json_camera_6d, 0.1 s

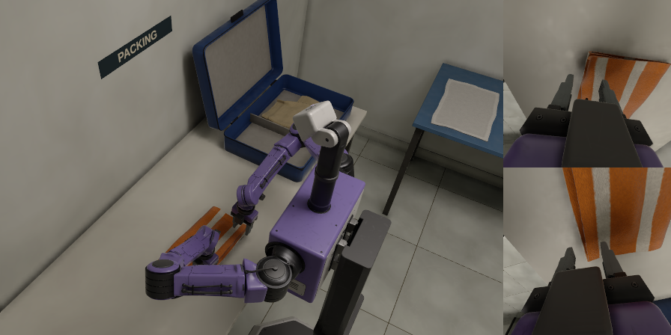R -39 242 1849, -12 67 73, -83 -48 30, 50. L -180 380 1700, -13 67 74, -80 -51 32, 50. Base. Camera 1535, 5 -71 -70
{"right": {"position": [-0.039, 0.242, 1.849], "rotation": [-0.550, 0.567, -0.613, -0.826, -0.476, 0.301], "gripper": 0.050}, "left": {"position": [-0.180, 0.380, 1.700], "rotation": [-0.591, 0.546, -0.594, -0.797, -0.509, 0.325], "gripper": 0.050}, "base": [0.000, 0.000, 0.000]}

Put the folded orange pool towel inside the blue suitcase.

{"right": {"position": [-0.039, 0.248, 1.854], "rotation": [-0.551, 0.568, -0.612, -0.826, -0.477, 0.300], "gripper": 0.050}, "left": {"position": [-0.181, 0.386, 1.705], "rotation": [-0.591, 0.546, -0.594, -0.797, -0.509, 0.325], "gripper": 0.050}, "base": [0.000, 0.000, 0.000]}
